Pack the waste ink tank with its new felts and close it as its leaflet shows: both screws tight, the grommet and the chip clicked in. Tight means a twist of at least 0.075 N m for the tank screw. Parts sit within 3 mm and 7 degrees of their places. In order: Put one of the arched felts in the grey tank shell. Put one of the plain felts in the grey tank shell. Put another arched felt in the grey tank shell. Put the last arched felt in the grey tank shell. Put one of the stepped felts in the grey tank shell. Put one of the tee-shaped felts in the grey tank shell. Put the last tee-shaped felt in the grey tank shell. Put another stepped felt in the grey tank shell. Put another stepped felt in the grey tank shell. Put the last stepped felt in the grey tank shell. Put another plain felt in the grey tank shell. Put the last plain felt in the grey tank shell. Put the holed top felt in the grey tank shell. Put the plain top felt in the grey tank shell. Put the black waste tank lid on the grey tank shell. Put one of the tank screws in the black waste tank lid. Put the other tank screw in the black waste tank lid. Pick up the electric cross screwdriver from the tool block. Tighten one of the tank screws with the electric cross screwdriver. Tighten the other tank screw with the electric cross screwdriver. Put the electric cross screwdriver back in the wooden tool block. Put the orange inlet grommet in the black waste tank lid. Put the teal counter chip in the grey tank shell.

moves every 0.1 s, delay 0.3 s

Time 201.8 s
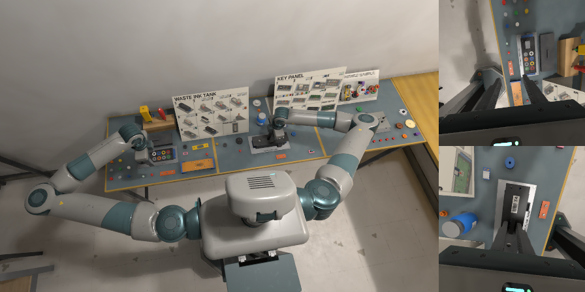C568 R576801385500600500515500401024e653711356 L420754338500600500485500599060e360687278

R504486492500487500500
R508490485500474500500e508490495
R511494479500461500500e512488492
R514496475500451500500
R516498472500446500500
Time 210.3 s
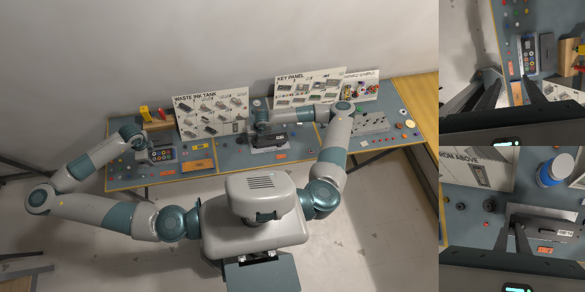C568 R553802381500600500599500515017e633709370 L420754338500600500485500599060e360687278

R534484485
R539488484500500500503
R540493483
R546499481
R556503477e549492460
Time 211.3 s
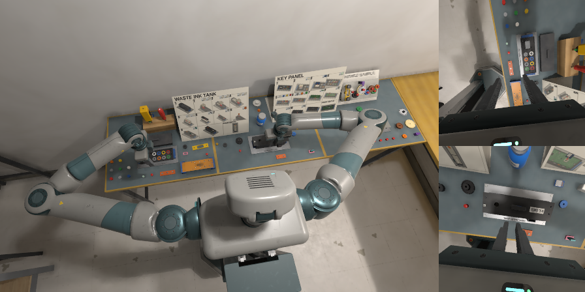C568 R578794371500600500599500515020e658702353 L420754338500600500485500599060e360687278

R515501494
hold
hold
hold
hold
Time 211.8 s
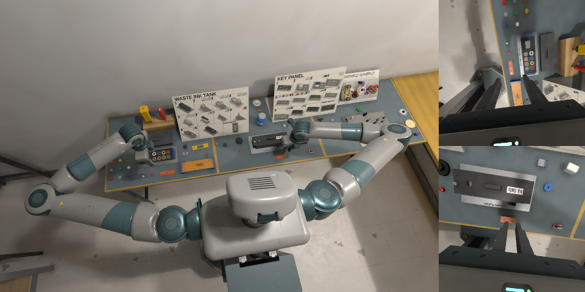C568 R596796363500600500599500515020e672700337 L420754338500600500485500599060e360687278

hold
hold
R499499499
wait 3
R500506499
R500513499500499501500
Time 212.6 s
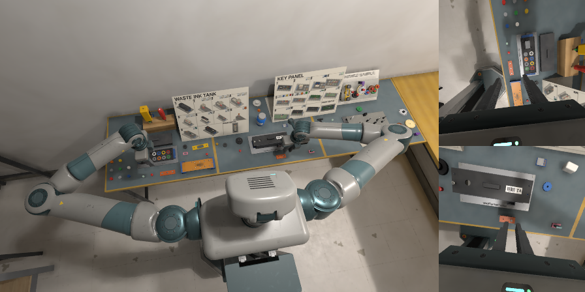C568 R597796363500600500599500515020e672700337 L420754338500600500485500599060e360687278

R500527499
R500536499
R500539499
R500536499
R500527499
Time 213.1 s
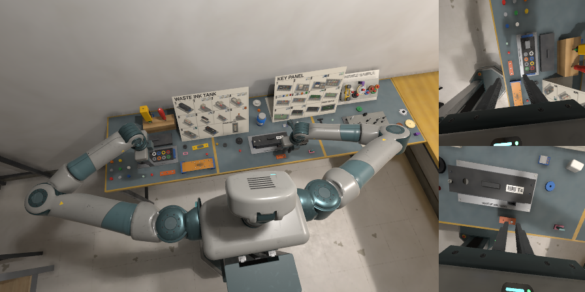C568 R596801363500600500599500516020e671701337 L420754338500600500485500599060e360687278

R500519499
hold
hold
R500501499
hold
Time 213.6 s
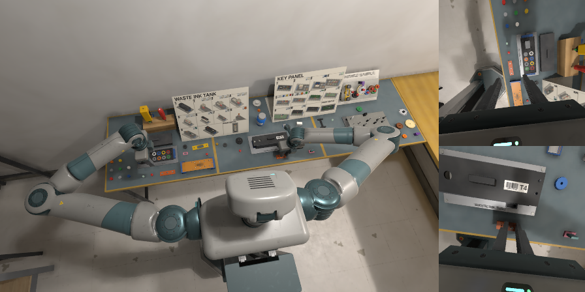C568 R596814363500600500599500516020e669708339 L420754338500600500485500599060e360687278

R500500500500500500480
hold
hold
hold
hold
hold
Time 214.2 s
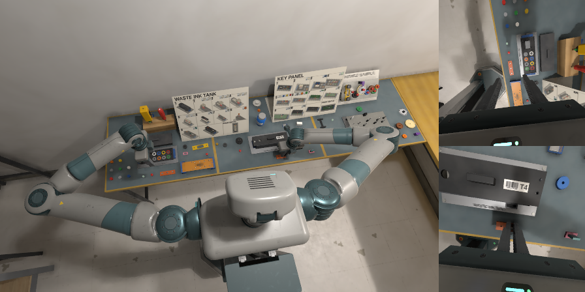C568 R596815363500600500599500516008e668708340 L420754338500600500485500599060e360687278

R501491499e499494502
R501482499
R501467500
R502457504
R504458519
R507465536
R510479553
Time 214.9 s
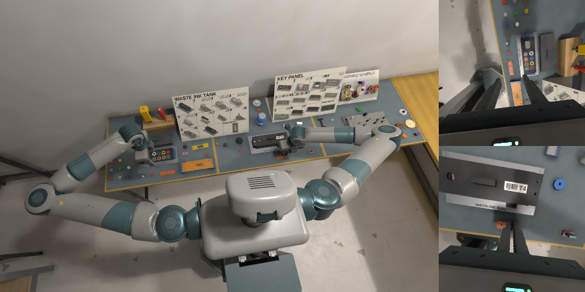C568 R596810364500600500599500516008e669706339 L420754338500600500485500599060e360687278

R511488561e488492518
R510495554e488493518
R507496540
R505498522
hold
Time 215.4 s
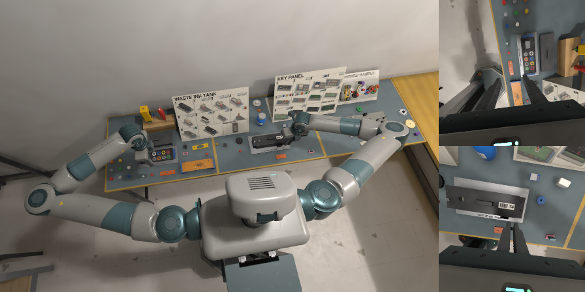C568 R599798378500600499599501516008e669700341 L420754338500600500485500599060e360687278

hold
hold
hold
R500503499
R500507499
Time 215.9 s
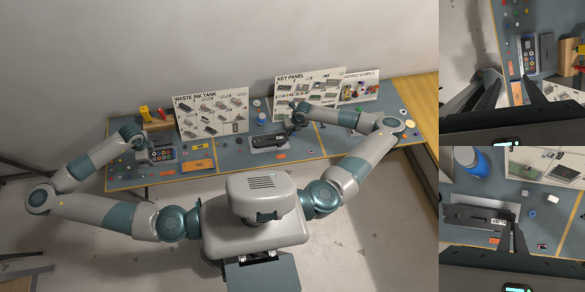C568 R601797388500600500599500516008e667698344 L420754338500600500485500599060e360687278

R500509498
R500509498
R500508499
R500507499
hold
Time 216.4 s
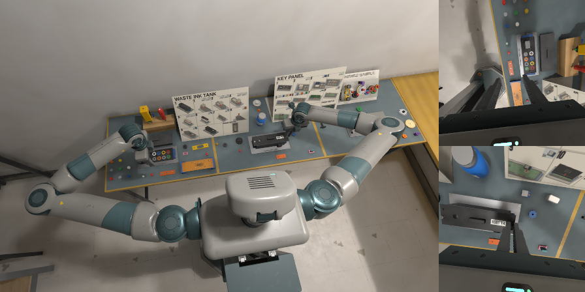C568 R601799388500600500599500516008e666699344 L420754338500600500485500599060e360687278

hold
hold
R500500499500500500510 L498499506500505500500
R500500499500500500509 L495499517500511500500
L489499536500522500500
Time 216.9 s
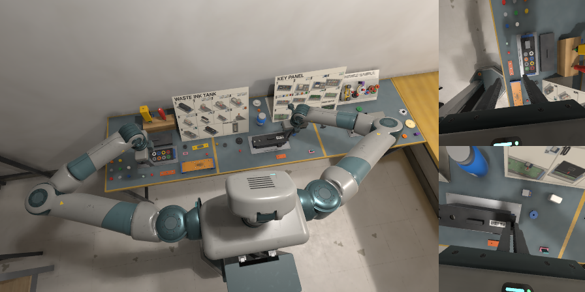C568 R601802388500600500599500516008e666700345 L420754338500600500485500599060e360687278

L484499553500533500500
L480499568500543500500e513500543
R501499500 L477500577501549500500e515499550
R501494500 L475499582501552501500e518499554
R500486498 L474499584501553501500e522499557
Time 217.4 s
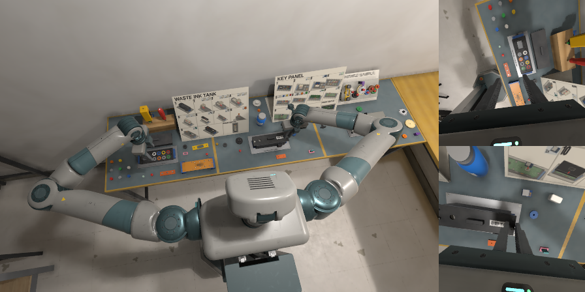C568 R601802388500600500599500516017e666700345 L417754347500600500504500600060e361688283

R500470494 L474499584501553501500e526500559
R500456488 L474499584502553501500e530500560
R501441482 L475499580502551501500e533500559
R501433477 L477498573502547501500
R501427474 L482498558502537501500
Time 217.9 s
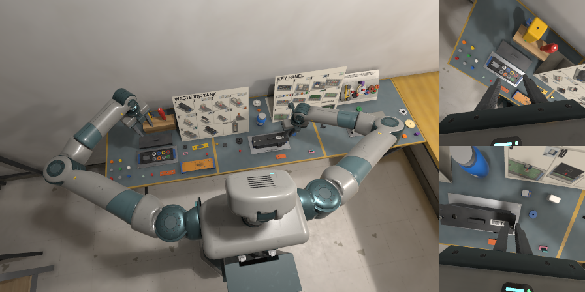C568 R601799388500600500599500516017e667699344 L407754380501600499567500574060e368687304

R501427473 L488498541502526501500
R500431474 L493499523502515501500
R500438477
R500452482 L498499502501502501500
R500466487
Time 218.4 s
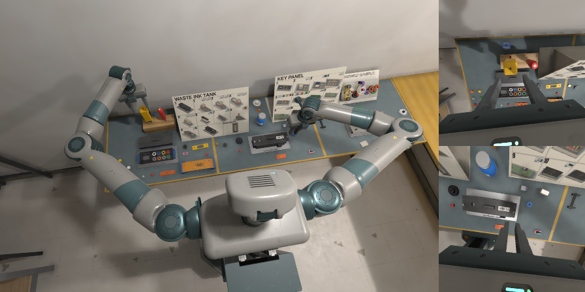C568 R601773380500600501599500516017e673689336 L399754407501600499597499523060e380687324

R500481492
hold
hold
hold
hold
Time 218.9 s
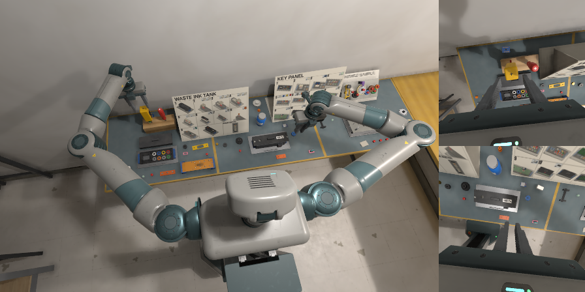C568 R601755374500600500599500516017e676684332 L398754410500600500598500517060e381687326

L499504500
L499511501
R500499499 L499525501
L499536501
L499544499
L500546499
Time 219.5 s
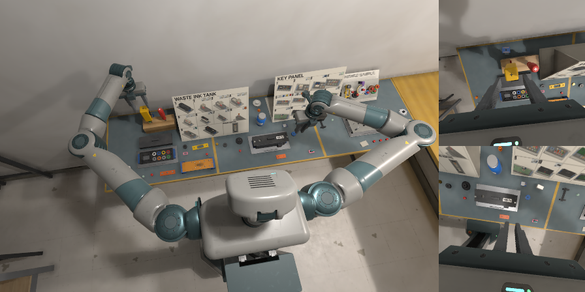C568 R601754373500600500599500516017e676684332 L398755410500600500598500517060e382688326

L500541498
L500534498
L500525499
L500518499
hold
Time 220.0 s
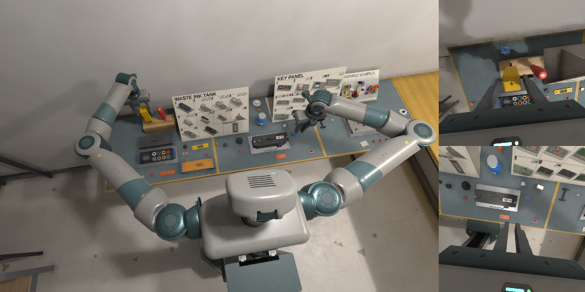C568 R601754374500600500599500516017e676684332 L397771410500600500598500518060e383695327

L500504499
hold
L500499498500500500460
L500499498500500500460
L500499498500500500460
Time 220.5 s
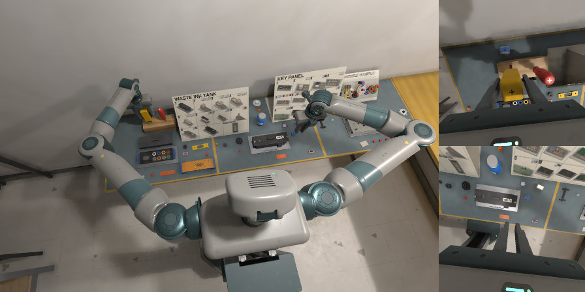C568 R601754374500600500599500516017e676684332 L397779411500600500598500518060e383699327

L500499499500500500490
L500499499500500500490
L500499499500500500490
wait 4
L500491499
L500481499
L500464499
L500449498
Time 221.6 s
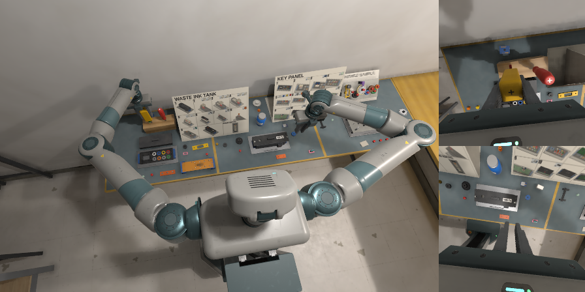C568 R601754373500600500599500516017e676684332 L397779410500600500598500517042e383699327

L501442498
L502445495
L508460486e494480494
L515476475
L526489457
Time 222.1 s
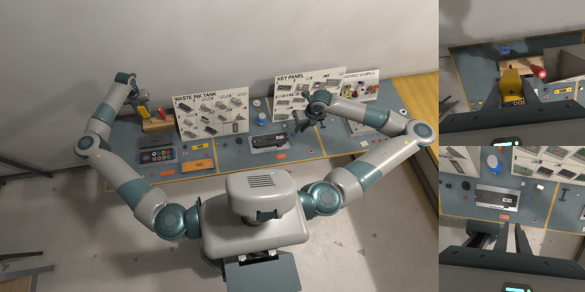C568 R601754374500600500599500516017e676684332 L397766410500600500598500517042e382693326

L534495442
L542498430
L548499426
L557500432499501499500
L567500443e498500497
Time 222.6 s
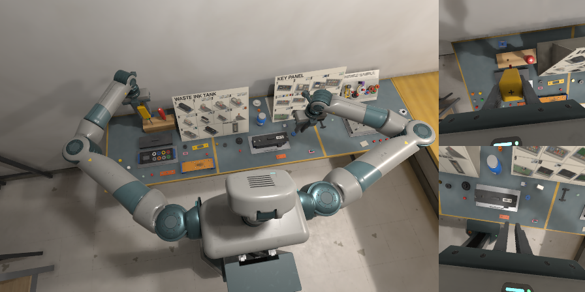C568 R601754374500600500599500516017e676684332 L404756400499600501598501518042e376688318

L577500459e511498519
L584500472
L588500481
L590500484
L590500485500501499500
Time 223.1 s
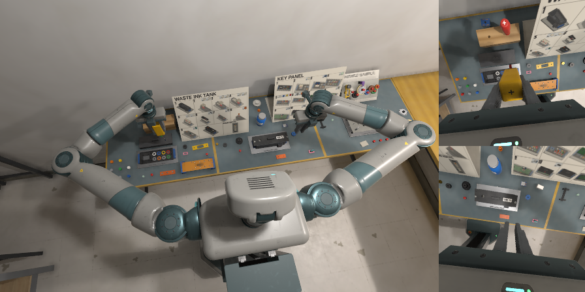C568 R601754373500600500599500516017e676684332 L427756375499600501599500517042e371688311

L590500485e552500558
Re498495502 L589500486
L589500486
L589499486
L588499486
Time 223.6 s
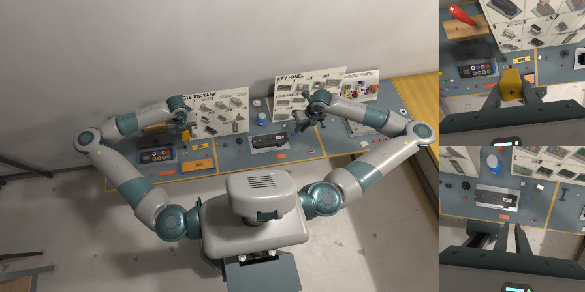C568 R602754374500600500599500516017e676684332 L462757369499600500599501516042e386689331

L584499486
L577499487
L560499489500501499500
L542499491
L523499494
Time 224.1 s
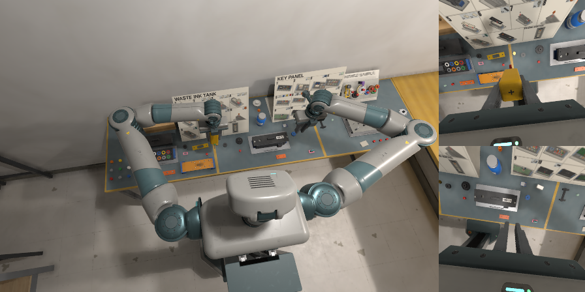C568 R602754374500600500599500516017e676683332 L498757365499600500599501516042e414689353

hold
hold
hold
hold
hold
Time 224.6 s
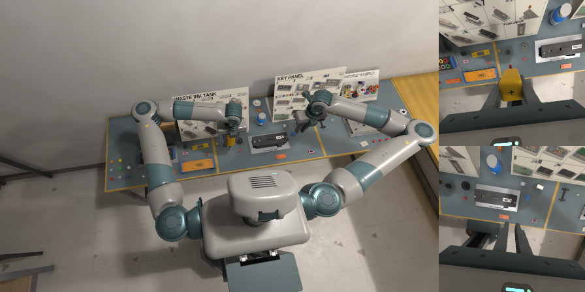C568 R602754374500600500599500516017e676683332 L515758362500600500599500515042e430690360

B501497500
L499498499 B503487500
B507472500
B510459500
B512449499
